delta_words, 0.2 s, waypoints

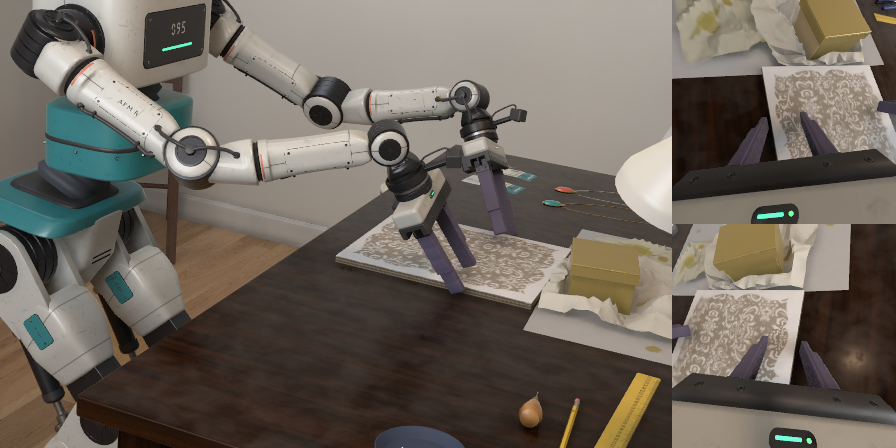R 269 647 1708, 56 82 9, -32 32 -89, 60. L 378 647 1955, 31 82 -48, -43 -32 -84, 60. Camera 676, 3 32 95, 100 -10 0

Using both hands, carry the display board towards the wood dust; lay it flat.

R right 9 up 3 away 17 tipaway 1 ccw 1 L left 8 up 3 near 19 tipaway 0
